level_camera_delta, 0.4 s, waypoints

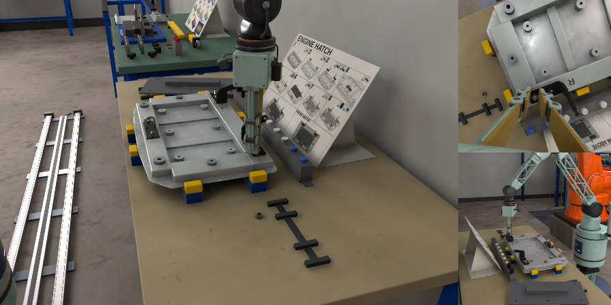R 61 466 903, 1 100 0, 23 0 97, 22. Camera 558, 0 48 88, 100 0 0

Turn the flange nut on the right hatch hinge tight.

R519500503500500501499
